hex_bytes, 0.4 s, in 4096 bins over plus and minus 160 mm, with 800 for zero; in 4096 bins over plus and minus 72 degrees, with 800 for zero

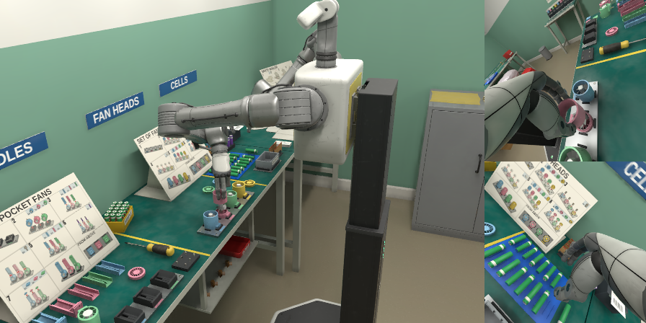R -30 695 1989, -1 100 0, -99 -1 14, 56, tips 13 15 134, 25 87 136, 7 87 136, -11 43 71. L -113 751 1440, 0 100 0, -18 0 98, 48, tips 13 -18 134, 26 -82 136, 7 -82 135, -11 -46 60. Base. Camera 863, -1 40 92, 100 4 0

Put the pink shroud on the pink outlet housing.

8008008008008008007518008008008008008008008008008008008007F47F2884800800800AF880080080080C7F4802800800800800800800800800800
